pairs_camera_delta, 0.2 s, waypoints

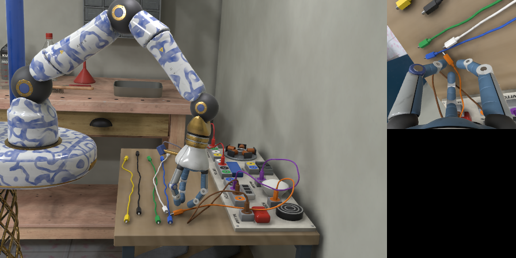R -26 188 1254, -22 97 13, 71 7 70, 22, tips 0 -19 147, 17 10 146, -16 9 147. Base. Camera 562, 6 -96 -27

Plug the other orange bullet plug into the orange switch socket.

position x=+0 y=+2 z=-1 rotation rx=-0.5 ry=+7.2 rz=+2.0 grip=-1 thumb thumb_x=+0 thumb_y=+0 thumb_z=+0 index index_x=+0 index_y=-1 index_z=+0 middle middle_x=-1 middle_y=+0 middle_z=+0 | base forward=+0 left=+0 turn_left=+0.0
